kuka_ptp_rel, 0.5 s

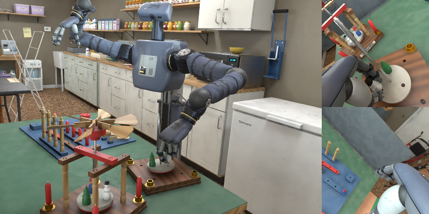R joints 114 56 -69 114 88 -102 57, 461 -228 412, 0 0 -100, 100 0 0, 96, tips 15 -12 123, 21 106 124, 4 106 125, -13 107 122, -28 104 102. L joints 59 76 -66 76 98 -50 -16, 555 523 79, -5 -7 -100, -98 18 3, 14, tips 15 -31 124, 24 -59 125, 7 -63 125, -10 -43 56, -22 -42 51. Torso joints 697. Base. Camera 1236 1057 466, -74 -63 -24, -66 75 5

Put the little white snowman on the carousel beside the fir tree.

L: PTP_REL {A1 -1.13, A2 -0.20, A3 -0.25, A4 -0.15, A5 -0.05, A6 1.50, A7 -0.34}
L: GRIP(0.2)
L: SET_thumb({thumb_x 1.2, thumb_y 0.1, thumb_z -0.7})
